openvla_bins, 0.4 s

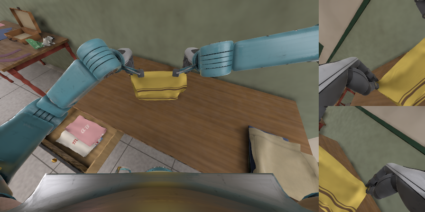R 115 -158 463, 0 26 97, 0 -97 26, 0, tips 14 41 124, 22 49 125, 5 42 123. L -122 -155 462, 0 26 97, 1 97 -26, 0, tips 16 -37 124, 21 -48 125, 5 -44 122. Base. Head 0 55. Camera 1399, 0 -57 -82

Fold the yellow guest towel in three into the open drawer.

128 128 128 128 128 128 0 128 128 128 128 128 128 128 128 128 128 128 128 128 128 128 0 128 128 128 128 128 128 128 128 128 78 191 112 128 128
